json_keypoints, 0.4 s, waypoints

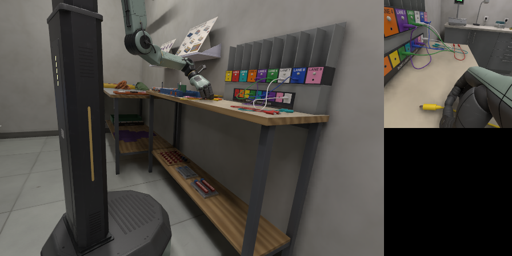R 527 -122 855, 44 -23 -87, -48 -88 -1, 0, tips 23 45 128, 25 60 131, 9 54 76, -13 52 68. Base. Camera -310 -828 934, 69 69 -23, 72 -69 7
{"arm": {"points": [474.9, -94.1, 958.9, 532.0, -113.5, 854.7, 522.4, -131.0, 854.6], "thumb": [22.8, 44.8, 128.3], "index": [25.4, 60.2, 130.8], "middle": [8.6, 53.7, 76.2], "ring": [-13.5, 52.0, 67.6]}, "base": [0.0, 0.0, 0.000]}

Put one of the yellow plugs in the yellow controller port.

{"arm": {"points": [472.2, -102.8, 956.6, 529.8, -122.1, 852.6, 520.4, -139.8, 852.6], "thumb": [23.8, 53.5, 124.1], "index": [27.6, 51.8, 125.0], "middle": [8.6, 53.5, 76.4], "ring": [-13.5, 52.1, 67.6]}}
